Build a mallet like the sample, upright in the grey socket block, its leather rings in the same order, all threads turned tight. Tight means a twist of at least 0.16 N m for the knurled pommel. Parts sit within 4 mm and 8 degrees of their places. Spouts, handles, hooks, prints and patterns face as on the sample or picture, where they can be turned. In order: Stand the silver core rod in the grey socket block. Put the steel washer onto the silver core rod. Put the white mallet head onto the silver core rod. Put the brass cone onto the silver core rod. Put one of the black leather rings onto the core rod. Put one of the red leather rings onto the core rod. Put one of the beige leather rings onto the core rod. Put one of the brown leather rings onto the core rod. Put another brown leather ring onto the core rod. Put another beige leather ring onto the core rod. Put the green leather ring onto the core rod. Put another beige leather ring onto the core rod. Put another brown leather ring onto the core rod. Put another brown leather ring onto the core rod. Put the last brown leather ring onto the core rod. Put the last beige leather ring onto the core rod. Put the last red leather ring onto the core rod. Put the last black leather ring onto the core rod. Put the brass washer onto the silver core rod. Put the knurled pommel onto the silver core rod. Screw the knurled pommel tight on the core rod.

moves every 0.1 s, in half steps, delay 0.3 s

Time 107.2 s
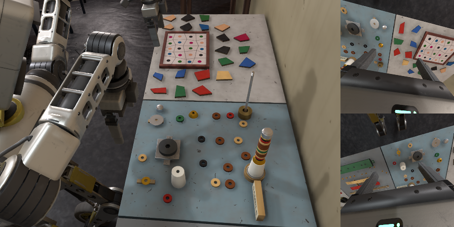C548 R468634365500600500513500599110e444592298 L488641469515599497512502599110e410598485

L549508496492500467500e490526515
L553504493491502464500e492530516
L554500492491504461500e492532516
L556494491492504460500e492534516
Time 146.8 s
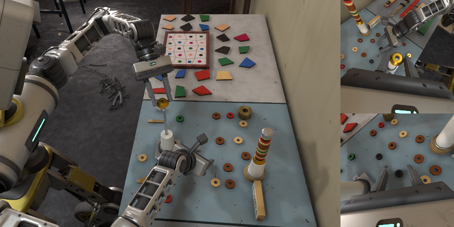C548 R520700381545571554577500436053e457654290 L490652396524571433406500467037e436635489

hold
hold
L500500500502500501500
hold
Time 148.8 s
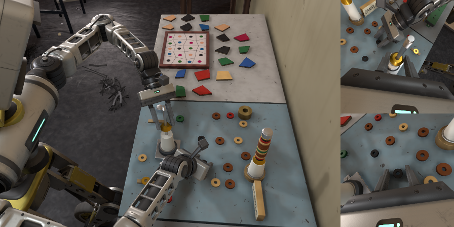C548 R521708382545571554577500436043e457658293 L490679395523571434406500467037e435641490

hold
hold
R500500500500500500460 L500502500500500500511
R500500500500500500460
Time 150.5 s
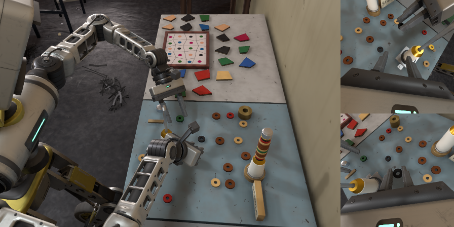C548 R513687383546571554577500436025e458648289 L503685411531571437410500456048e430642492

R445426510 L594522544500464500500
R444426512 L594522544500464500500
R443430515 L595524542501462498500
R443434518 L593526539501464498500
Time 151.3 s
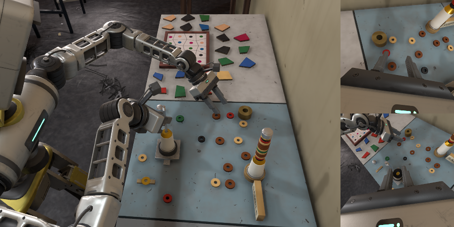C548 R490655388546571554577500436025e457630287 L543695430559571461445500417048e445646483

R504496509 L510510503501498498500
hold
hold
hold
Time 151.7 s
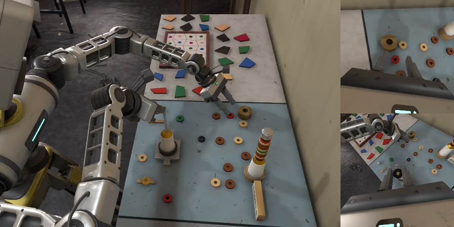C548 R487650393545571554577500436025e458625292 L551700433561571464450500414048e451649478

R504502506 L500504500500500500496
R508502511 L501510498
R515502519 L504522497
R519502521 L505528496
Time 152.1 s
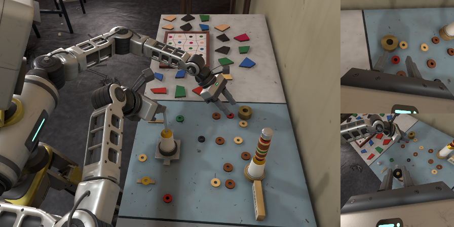C548 R488650393545571554577500436025e458625293 L551700433561571465450500413044e451649478

R516500517 L505528496
R510500512 L504526497
R504506506e500496504 L504518497
R501512503 L503510499
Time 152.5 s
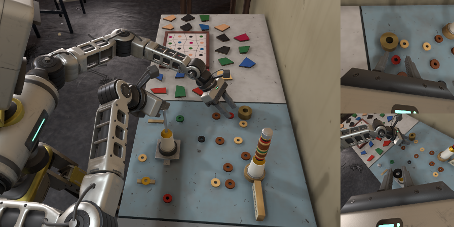C548 R491651397545571554577500436025e459626296 L552705433561571465450500413044e452650477

R502514501493500505500 Le504498497
R504518502487500511500
R503518504488500510500 L500500500
R501518503
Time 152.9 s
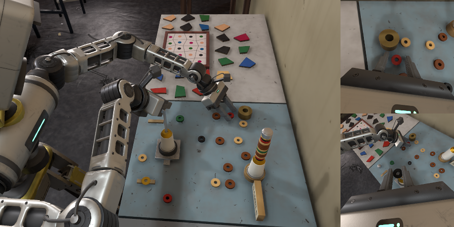C548 R492653398544572553577500436025e460625298 L552708432561571465450500413044e453652476

R501518498501502498500
R499522497507500495500
R499532497511500492500
R497544496511500492500
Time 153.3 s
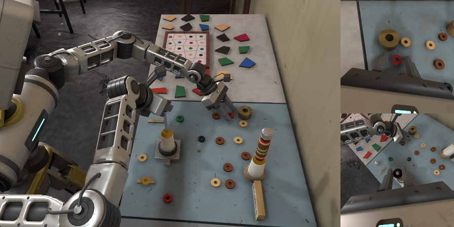C548 R492657398542576549576500435025e460625300 L552708432561571465450500413044e453652476

R496560498505500494500
R498574499
R500574500
R500564500
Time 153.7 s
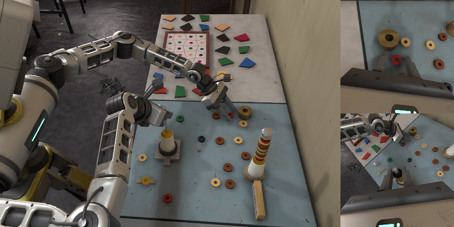C548 R492664398545571554576500435025e460631297 L552708432561571465450500413044e453652476

R500546500
R500528500
R500512500
hold
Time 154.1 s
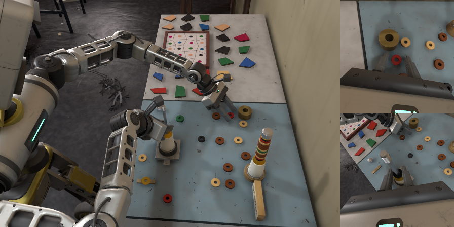C548 R492679398546571554576500436025e461640296 L552708432561571465450500413044e453652476

R500500500
hold
R500500500500500500522 L500500500500502500460
L500500500500502500460
L500502500500500500462
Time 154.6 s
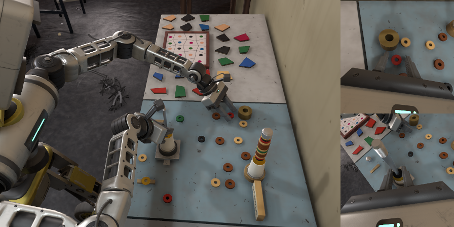C548 R492681398546571554576500436025e460642296 L552708432561571465450500413044e453652476

hold
L498500499
R497498496 L496488498
R494498490 L492472494
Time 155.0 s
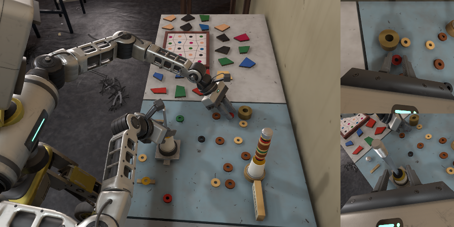C548 R492681398546571554576500436047e460642296 L552708432561571464449500414027e453652476

R485494481 L479450480500504500500
R482492470e492490471 L465434468500508500500
R503496454e486492452 L449426460499516502500
R529504443500504500500e483496446 L437428456499524502500
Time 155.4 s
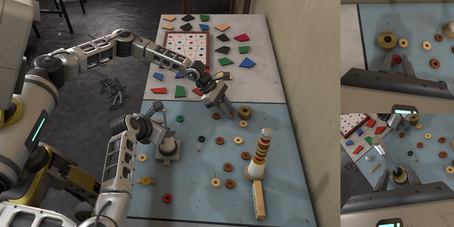C548 R491681396546571554576500436047e460642295 L551704431561571464449500414027e452651477

R548512442502508501500 L431432455500528500500
R557516446500512500500 L427432458500530500500
R562518449500516500500 L424432461500530500500
R566520451500516500500 L421436461499530502500
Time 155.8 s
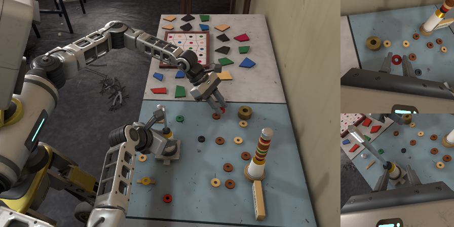C548 R493681386547570553575500434047e458641287 L539689422556571457438500421027e447645482

R567520453500516500500 L417436464499530502500
R566524455500516500500 L416436466499530502500
R565526457500516500500e497506496 L416438470498530499500
R562530458500516500500 L415440472498530499500
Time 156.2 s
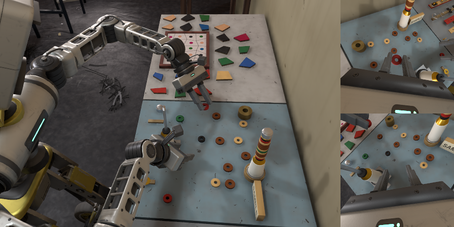C548 R507685375552570548568500426047e455643281 L522675414545571446423500436027e441641487

R557534464498514499500 L413438473499530502500
R550538472498512499500 L414440474499528502500
R539536482500508500500 L426448478500520500500
R523534490500504500500 L441458479500512500500
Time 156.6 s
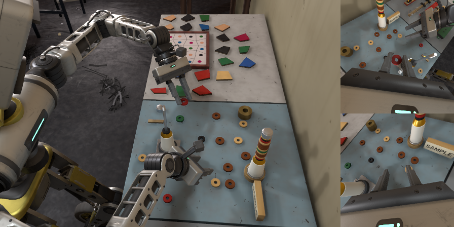C548 R521691366557571541558500419047e454645280 L504661408533571437411501454027e435638490

R513524496 L464474479499506502500
R505516498 L484486483
R503508499 L497494489
hold
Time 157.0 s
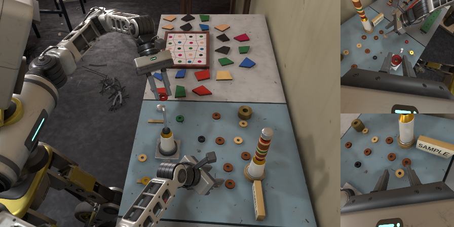C548 R528699362559571538554500416047e455650282 L489651403525571434406501466027e432636491

L500500500
hold
hold
hold
R502504501 L504500493
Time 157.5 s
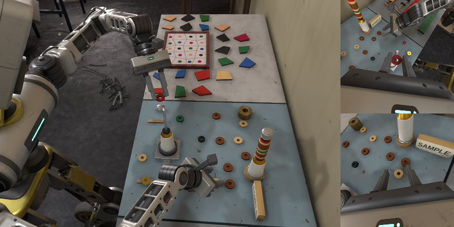C548 R529700362560571538554500416047e455651283 L488650401524571434406500466027e433635491

R502510501 L506500485e509492496
R503520504 L508502475
R503528504 L510502471
R503530504 L509502478
R504526502 L506502485
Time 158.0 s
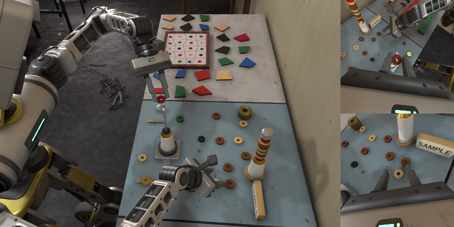C548 R529702362560571538554500416047e455651283 L489650399524571434406500466027e434635490

R504516502 L502506492
R502510501 L501512498
L501516498508500502500
R500502500 L502518496516500504500
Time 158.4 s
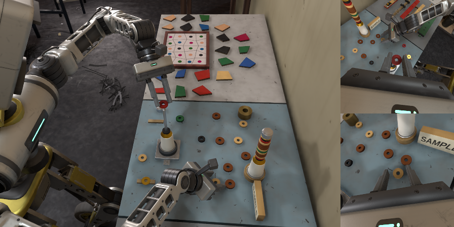C548 R530707363559571538554500416047e455655285 L491651394524571434406500466027e438634488

L502518496515500506500
L501518498
L500518500498500499500
L499520502493500496500
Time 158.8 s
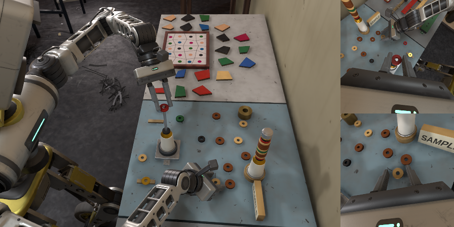C548 R530708363560571538554500416047e455656285 L491654394522576439406501466027e441634486

L498530504488500496500
L497540505487500495500
L498556504490500497500
L499568502
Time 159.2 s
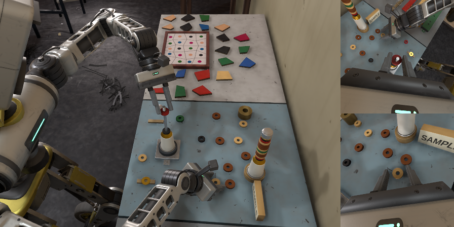C548 R530708363559571538554500416047e455656285 L491659394523575437406501466027e441635486

L500568500
L500560500
L500542500
L499526502
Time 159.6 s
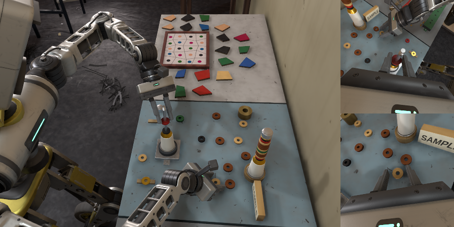C548 R530708363559571538554500416047e455656285 L491671395524570433406500466027e436639489

hold
L500504500
hold
L500500500
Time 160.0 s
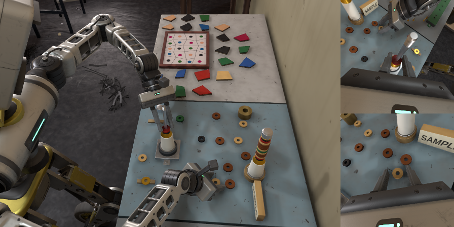C548 R530708363560571538554500416047e455656285 L491679395524570433406500466027e435641490

R500500500500500500460 L500500500500500500521
R500500500500500500460
R500500500500500500471
hold
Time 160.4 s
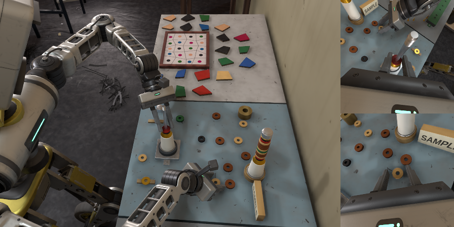C548 R530708363560571538554500416044e455656285 L491679395524571433406500466027e435642490

R500498500e504492502 L499500502
R499486502 L498498508
R496470507 L496496516
R486450518 L498492535
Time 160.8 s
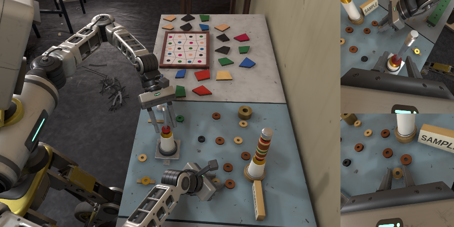C548 R530708363560571538554500416028e455656285 L491679395524570433406500466048e435642490

R477430531500496500500 L507494551
R466420541500490500500 L538504553
R457418545500488500500e507456504 L568518546
R449422546500486500500e505454503 L584526539
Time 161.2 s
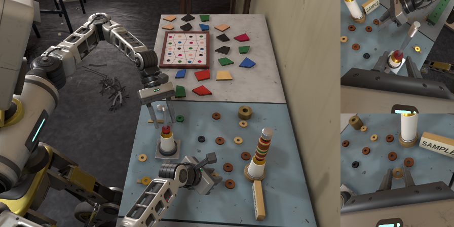C548 R528700366559571539555500416028e456652285 L490678400524570433406500466048e432641491

R443424545500486500500e504456502 L585528539
R438426542500486500500e503458504 L583528540e540506480
R435428539500484500500 L581530544e541508476
R432428535500484500500 L578532549
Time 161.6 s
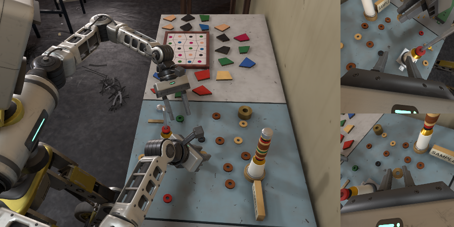C548 R518683375556570544562500422028e457643286 L505682410524570433406500467048e433642491

R431430534500486500500 L575536552502500501500
R428432530499486502500 L571534555
R429436529499486502500 L566536554
R438442524502490501500 L553536550
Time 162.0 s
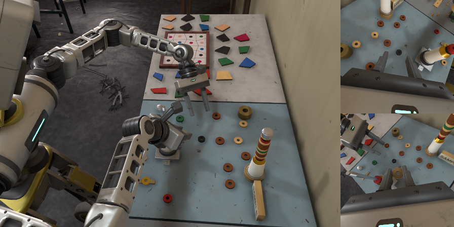C548 R504667383551570550570499429028e457634286 L522689420523570433406500467048e442645486

R452454523502494501500 L539532538
R471470521 L524526524
R489484517 L511520513
R499494511 L504512505
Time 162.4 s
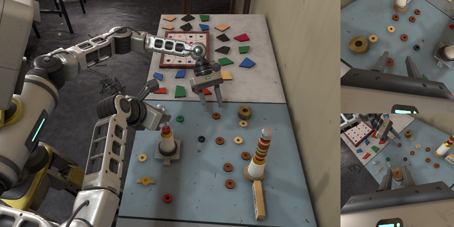C548 R489653389546570554576500435028e457626288 L535697431523571433406499467048e451649479

hold
L502500501
hold
hold
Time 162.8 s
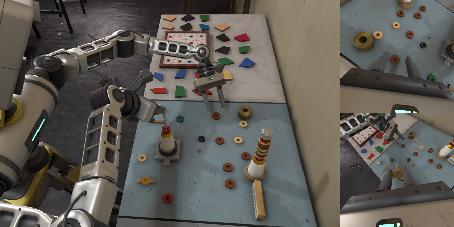C548 R487650392546570555577500436028e458623291 L537700433523571433406500467048e453651476

R506500505 L501504498
R512500511 L501510498
R517502520 L502520496
R519502523 L502528496
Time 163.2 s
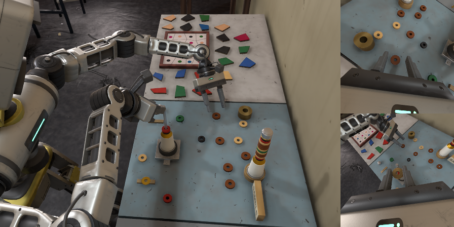C548 R487650393546570555577500436028e458623292 L537700433523571433406500467048e453651475

R517500520 L502530496
R510500512 L502526496
R504506505 L502518496
R501512503498500499500 L501510498
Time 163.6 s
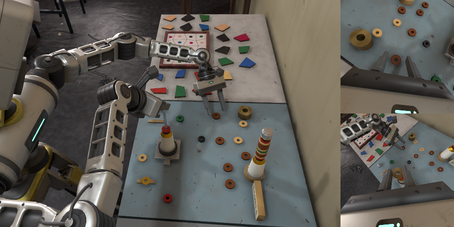C548 R491651396546570554577500436028e459623295 L538705433523571434406500467048e454653474

R501516503493500505500
R503518504487500511500 L500500500
R503518504488500510500
R502518501493500505500
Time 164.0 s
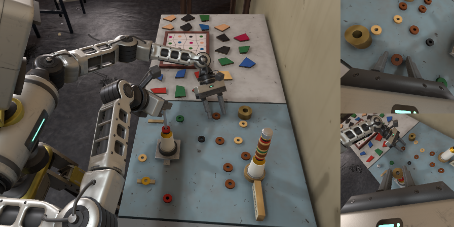C548 R492652398545571554577500436028e459624297 L538708432523571433406500467048e455654473

R501518498501500498500e500504496
R499520497507500495500e499512484
R499528497511500492500e499520479
R499538497511500492500
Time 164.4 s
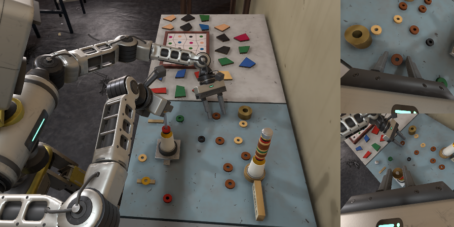C548 R492656398541577549577500436028e460624301 L538708432523571433406500467048e455654473

R498552499507500495500
R497562501
R500562500
R500554500
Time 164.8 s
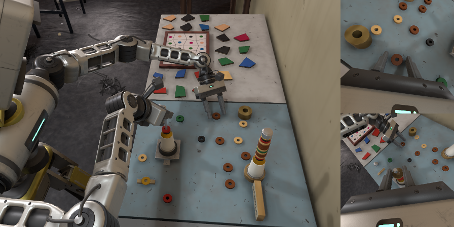C548 R492665398545571554577500436028e460630296 L538708432523571434406500467048e455655473

R500538500
R500522500
R500512500
hold
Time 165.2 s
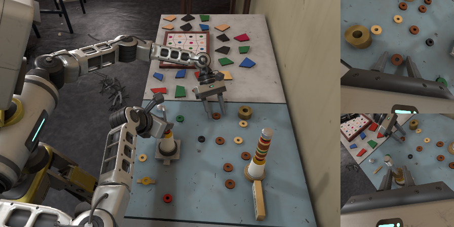C548 R492676398545571554577500436028e460636296 L538708432523571434406500467048e455655473

hold
R500500500500500500520 L500500500500500500460
L500500500500500500460
L500500500500498500468
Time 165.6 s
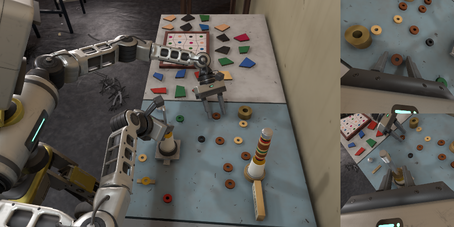C548 R492678398546571554577500436028e461638296 L538708432523571434406500467048e455654473

hold
R499500497 L498498499500500500500
R496498494 L497486496
R491496486 L495470493
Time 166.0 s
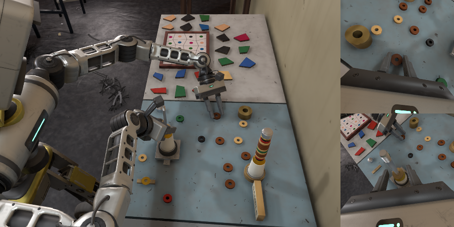C548 R492678398546571554577500436048e461638296 L538708432524571434406500466031e454654473

R487492469 L481446479
R493490452 L466430465
R525498443500502500500 L453420456
R559508443 L445422454
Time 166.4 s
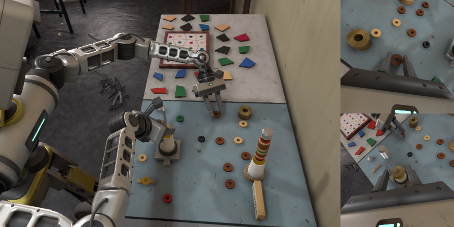C548 R490677395546571554577500436048e460638294 L537704431524571434406500466031e454653475

R579520451500504500500e487502473 L440424455e467466530
R585526461500506500500 L435426455e466468527
R587528471500506500500 L430426457e468472524
R587534475500506500500 L428428461e468474522
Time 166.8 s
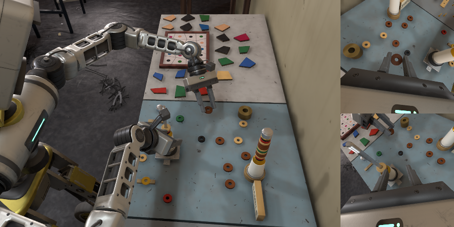C548 R500678382547570554575500434048e456638283 L525685420524571434406500466031e445644484

R586538481 L426430464
R586540486500506500500 L423430467
R583544491500506500500 L421430470
R579546496500506500500 L423432474
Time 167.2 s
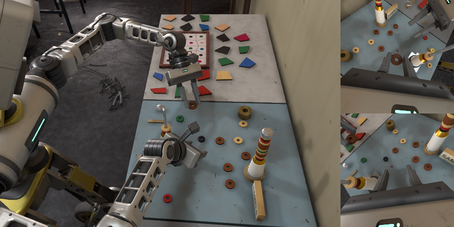C548 R517684377548571552573500432048e457640284 L511671412524571434406500466031e439640488

R566544498 L432440474
R550538503 L445452476
R529530504499502497500 L464468477
R516520504 L485482481
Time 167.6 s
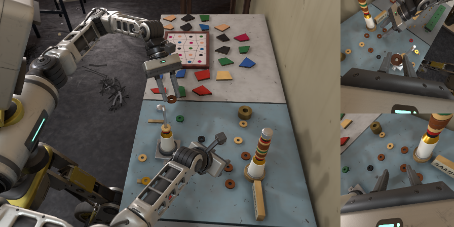C548 R535694376550571550570501429048e459647293 L495656406525571434406501466031e432636491

R506510501 L495494488
hold
L500500500
hold
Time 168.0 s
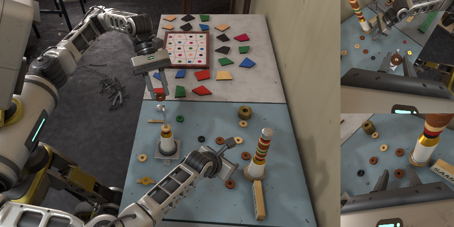C548 R541700376551571549570500428048e460651300 L488650402524571434406500466031e432635491

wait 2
R502504501 L504500493
R502512501 L506500483
R503522504 L510502476
R504528505 L511502470
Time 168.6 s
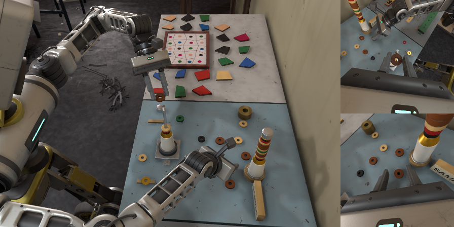C548 R541700376551570549570500428048e460651300 L488650402524571434406500466031e433634491

R504528505 L508502475
R503524504 L506502483
R501518503 L504506493
R501512503 L501512498
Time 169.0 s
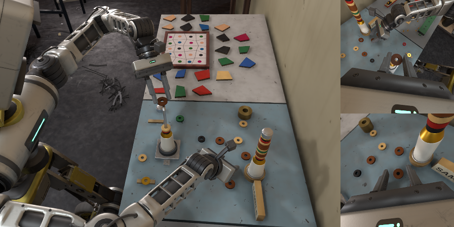C548 R541704377551571549570500428048e460653302 L490650397524571434406500466031e437634489

L499516497507500504500
R500500500 L500518496517500506500
L502518496515500506500
L501518498508500502500
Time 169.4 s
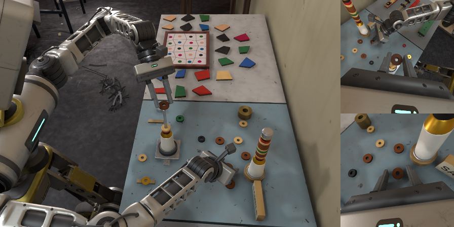C548 R542708377551571549570500428048e460656304 L491652395524571434406500466031e439634488

L499518502498500499500
L499520502493500496500
L500526504487500495500
L498534504487500495500
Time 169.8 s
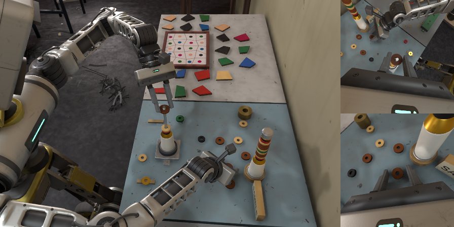C548 R542708377551570549570500428048e460656304 L491656394521577440406500466031e442633485

L498546504492500498500
L499556502
L502556501
L500550500
